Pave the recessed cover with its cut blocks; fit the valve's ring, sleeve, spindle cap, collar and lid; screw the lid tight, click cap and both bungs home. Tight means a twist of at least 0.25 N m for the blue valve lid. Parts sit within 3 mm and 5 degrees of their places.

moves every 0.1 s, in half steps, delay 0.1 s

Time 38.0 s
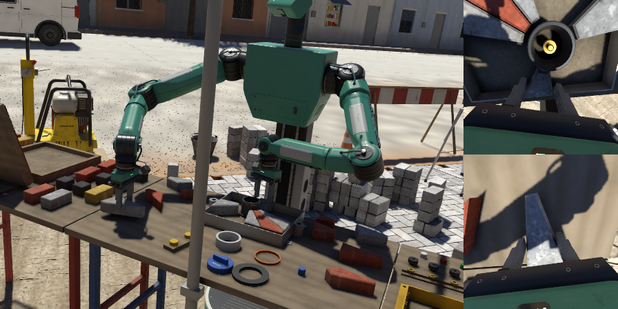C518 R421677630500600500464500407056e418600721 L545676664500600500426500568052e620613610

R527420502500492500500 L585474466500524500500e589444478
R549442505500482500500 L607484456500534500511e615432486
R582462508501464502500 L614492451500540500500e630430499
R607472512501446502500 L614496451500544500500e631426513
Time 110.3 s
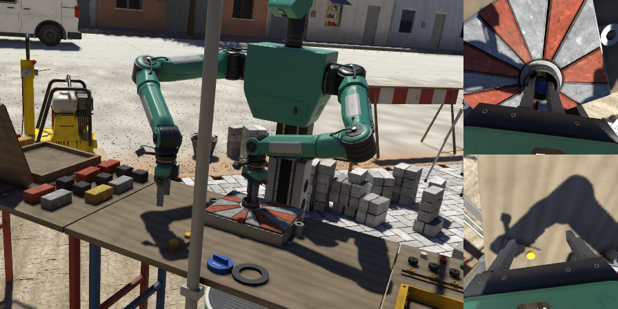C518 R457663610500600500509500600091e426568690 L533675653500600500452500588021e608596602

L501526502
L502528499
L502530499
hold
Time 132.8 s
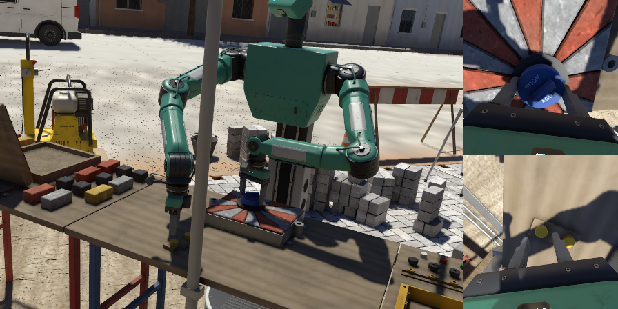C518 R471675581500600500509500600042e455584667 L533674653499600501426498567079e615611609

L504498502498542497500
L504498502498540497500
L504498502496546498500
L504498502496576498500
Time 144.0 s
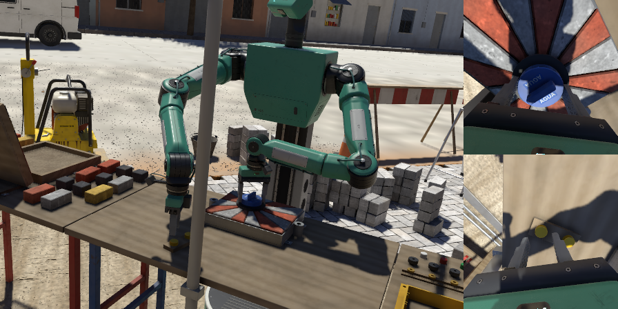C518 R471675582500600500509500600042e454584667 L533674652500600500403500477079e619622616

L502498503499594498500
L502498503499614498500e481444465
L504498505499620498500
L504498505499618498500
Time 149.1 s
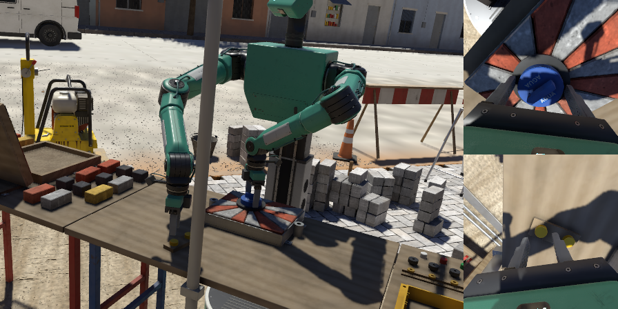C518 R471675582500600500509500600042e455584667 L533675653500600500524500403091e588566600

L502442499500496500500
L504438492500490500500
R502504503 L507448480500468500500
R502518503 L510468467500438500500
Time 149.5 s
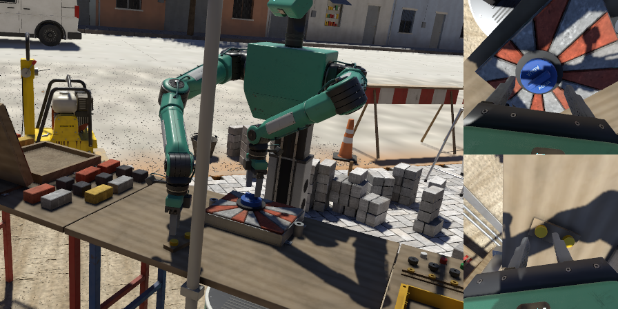C518 R471676582500600500509500600042e455584667 L534663651500600500531500405091e592559599

R502532503 L511484462500420500500e547504489
R501542502 L511494462500412500500e541508491
R501538502 L509498463501410502500e538510494
R501526504 L509500466501412502500e536514495
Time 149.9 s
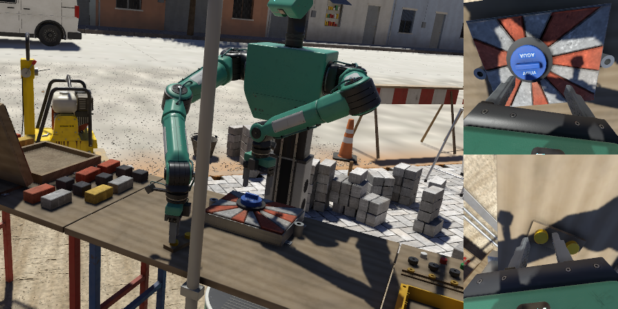C518 R471683581500600500509500600042e458588666 L536660642500600500580500440091e601558597

R501514504 L510502470500412500500e536522495
L508502471500412500500e535522496
R500498503500500500476 L507500470500410500500
L508500471500412500500
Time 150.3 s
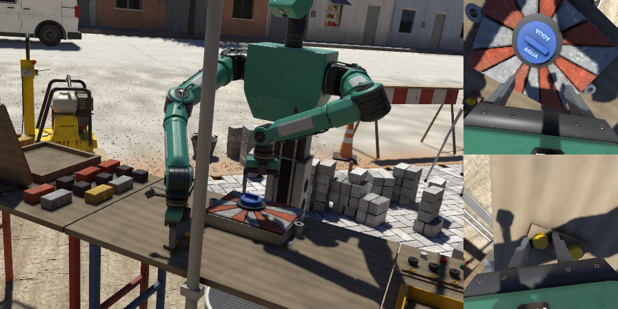C518 R471686582500600500510500600042e460591666 L537660635500600500600500504091e609562596

L508502474500412500500
L509502473498412501500e527516499
L507500472498412501500e523512500
L506500475500410500500e523514500
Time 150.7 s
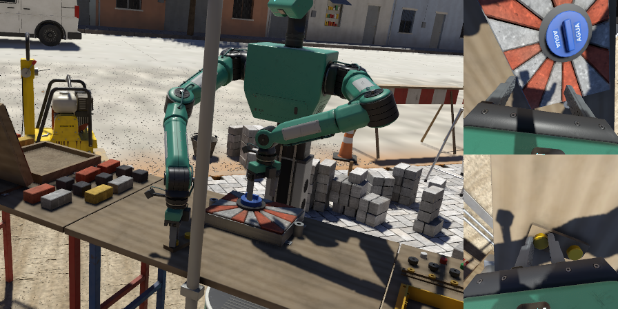C518 R471687582500600500510500600026e460591666 L539661628500600500576500565091e616565596

R502486503 L508500474500412500500e521516501
R502466503 L508500474498412501500e526516501
R500444503 L508502474498412501500e521516501
R499430506 L508502474501412502500e520516503
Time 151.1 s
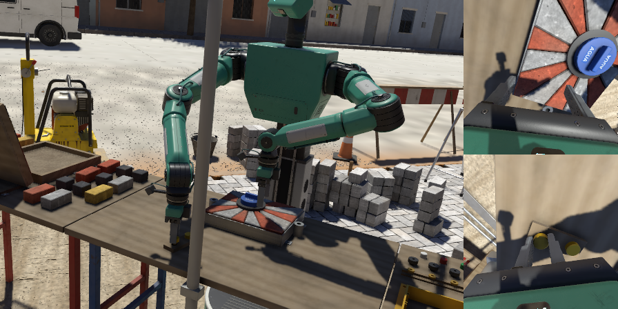C518 R472682582500600500509500600026e458589666 L541661622500600500518500598091e621568596

R505434516 L505500474501412502500
R512448536 L507500472500410500500
R523464563 L508500474500412500500
R531476590499502498500 L508500471500412500500
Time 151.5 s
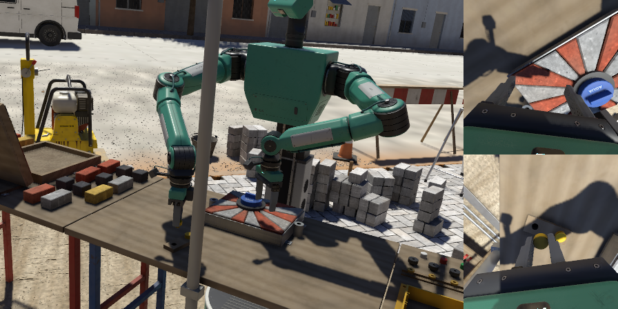C518 R473670587499600500509500600026e449579669 L542662616500600501452499588091e626572596

R537486608 L508500471498412501500e512510503
R540492615502502499500 L508502471498410501500e510508503
R540498615502504499500 L507502470500410500500
R542500614 L509502466500410500500
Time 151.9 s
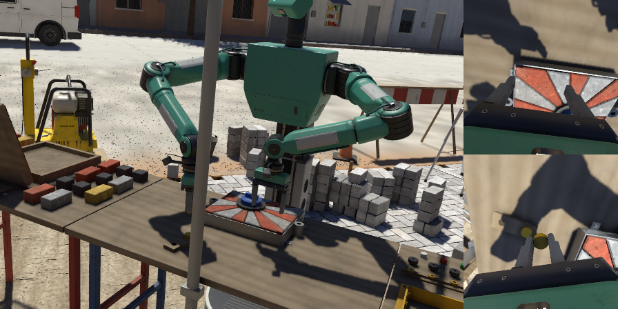C518 R481667610500600499511501599026e435572680 L544663609499600500408499538091e631574597

R542500611502502499500e470488533 L511504464500412500500
R542498611502504499500e473486531 L511504462500414500500
R540500613 L511506462500424500500
R539502614502502499500 L511510464500442500500
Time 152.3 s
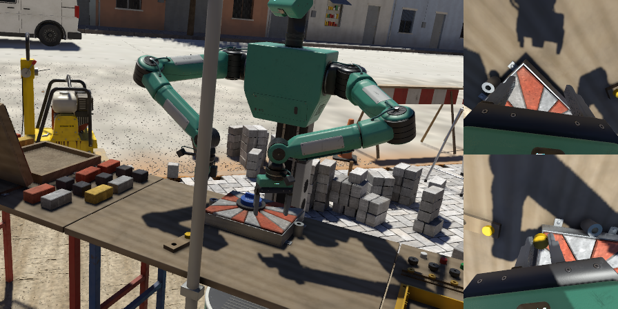C518 R489667634500600499514501599026e427568688 L546664600500600500404500473091e634577598

R538506607502502499500 L493510475498466501460
R536514601 L464508489498486501460e459508496
R527522582502502499500 L430506500500498500460e427508493
R516526551500502500500 L400508503499500498475e396516496
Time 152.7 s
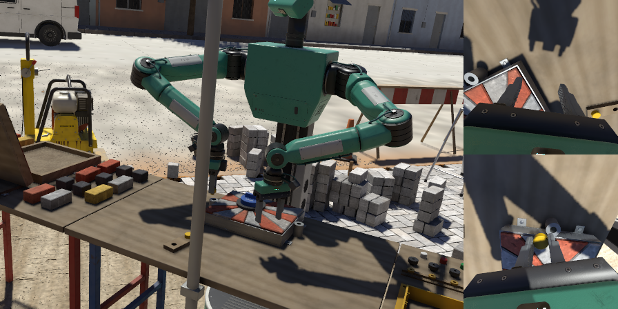C518 R497670657500600500515500599026e423571694 L541666595500600500412500452057e632580598

R508522527 L380510504e378518502
R504510509 L374510506
L374510506
L374510506
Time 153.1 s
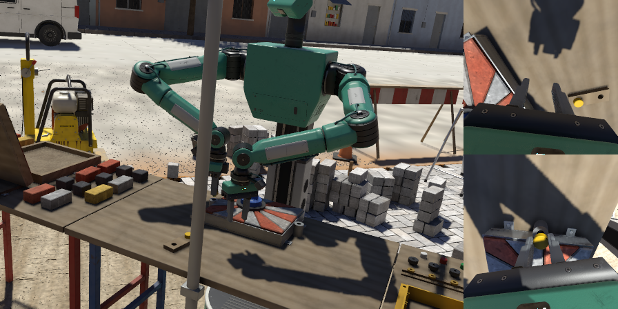C518 R498674661500600500516500599026e423575695 L515669596501600500412501452043e607583599

L375512504
L381518505
L402524504
R501498502 L434526502
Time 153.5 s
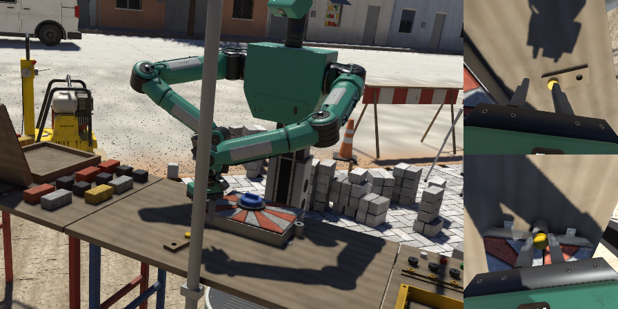C518 R498674661500600500515500599026e423575695 L488673597501600500412501452043e579588607

L468520501
L493508500
hold
hold
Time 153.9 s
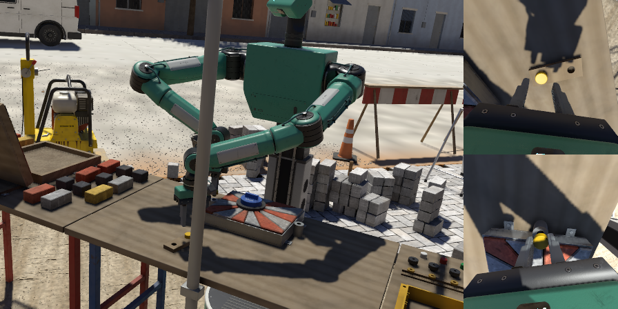C518 R498673661500600500515500599026e423575695 L481676597500600500412500452043e569592614

hold
L501498502
hold
R504500499
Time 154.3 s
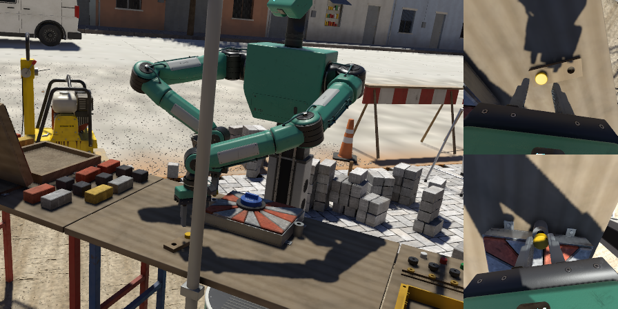C518 R498674661500600500515500599026e423575695 L481676597500600500412500452043e569592614

hold
hold
hold
hold
R501508502 L499510506501502502500
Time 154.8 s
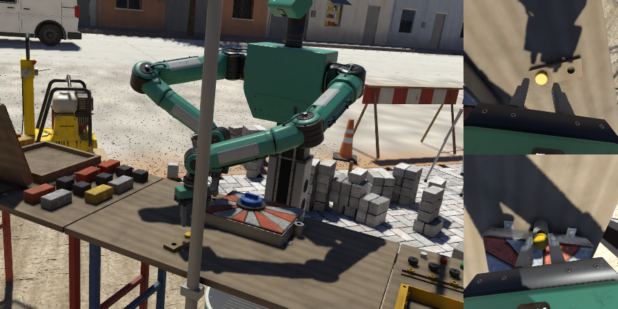C518 R498674661500600500515500599026e423575695 L481676597500600500412500452043e569592614

R500516500 L496524508
R500518500 L498538507500502500500
R501516502 L501542502500504500500
R502514503e505504494 L501534502
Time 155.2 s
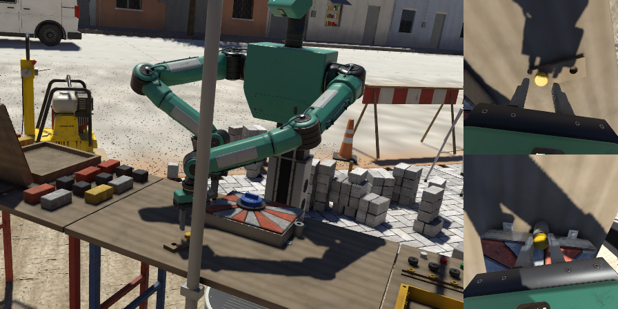C518 R498677661500600500515500599026e424577695 L480682598500600500412500453043e567595616

R503512500 L504524502
hold
R503510500500500500510 L503502500500500500476
R503508500500500500509
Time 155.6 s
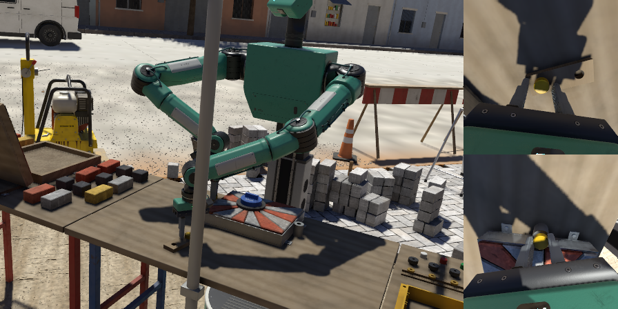C518 R498678661500600500515500599026e424577694 L480688598500600501411500454043e565598619

hold
hold
L504498502
R503488500
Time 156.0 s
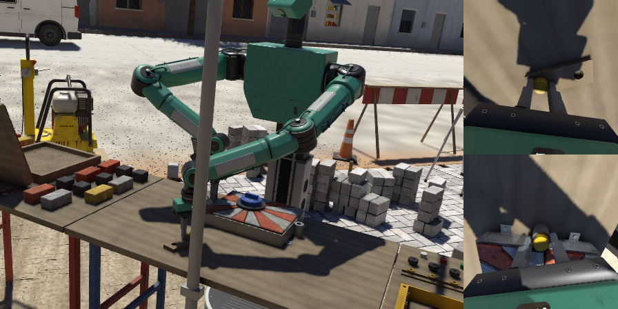C518 R498680661500600500515500599035e424578694 L480688598500600501411500454026e565598619

R503478500 L503494500500500500490
R503476500 L503476500
R503480500 L504452502
L504432502
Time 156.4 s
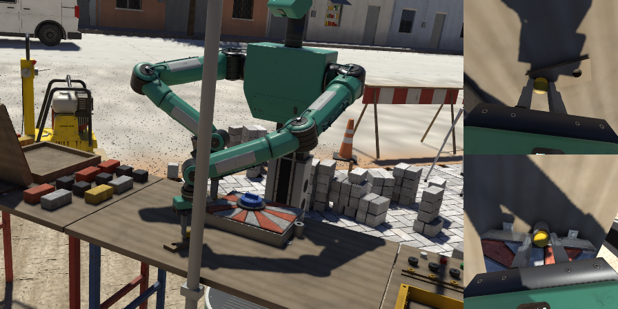C518 R498676661500600500515500599035e424576694 L480684598500600501411500454026e565597618

R502496503500500500465 L508424501
R502498503 L526436508500498500500
L549454515500496500500
L581470524500494500500
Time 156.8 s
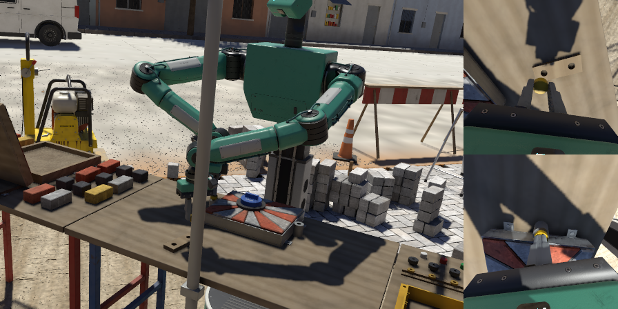C518 R498675661500600500515500599000e423575695 L484671599500600500412500453026e572589611

R503500500 L605482528500492500500
R503508500 L615492533503490500500
R503516500 L621496536503488500500e607488469
R501520502 L621498536502486499500
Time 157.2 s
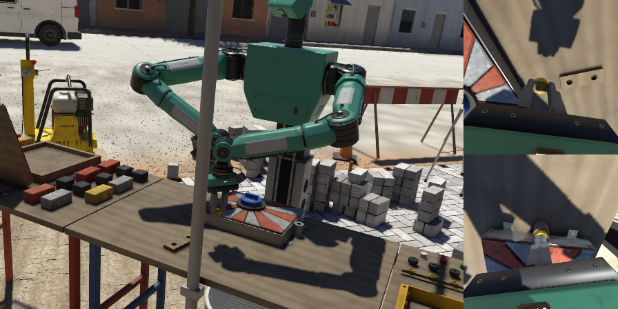C518 R498676661500600500515500599000e423576695 L506667605499600500415499448026e593585602

R501530502 L619500535502486499500
R501536502 L615504533502486499500
R501542502 L618504533502486499500
R502536503502500499500 L617502532502486499500
